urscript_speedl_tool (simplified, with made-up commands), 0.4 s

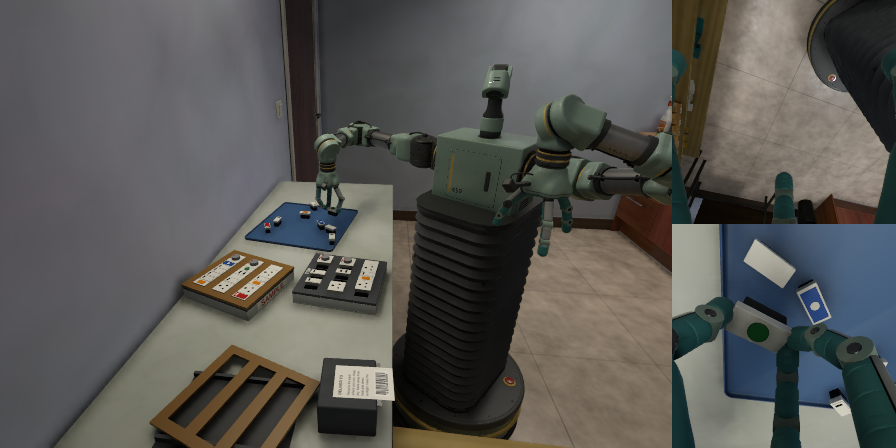R -37 559 1341, 0 100 0, -79 0 61, 28, tips 0 -48 148, 6 7 145, -6 7 145. L 427 363 716, 0 100 0, -70 0 72, 142, tips 0 82 147, 71 -41 147, -71 -41 147. Base. Camera 658, -1 43 90, 100 1 0

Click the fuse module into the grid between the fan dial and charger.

right: speedl(in_tool([0.187, -0.120, 0.005, 0.00, -0.01, -0.25]), a=5)
right: rq_move(230)
right: set_thumb([0.000, 0.000, 0.000])
right: set_index([0.000, 0.000, 0.000])
right: set_middle([0.000, 0.000, 0.000])
left: speedl(in_tool([0.000, 0.000, 0.000, 0.00, 0.00, 0.00]), a=5)
left: rq_move(0)
left: set_thumb([0.000, 0.000, 0.000])
left: set_index([0.000, 0.000, 0.000])
left: set_middle([0.000, 0.000, 0.000])
set_base([0.000, 0.000, 0.000])
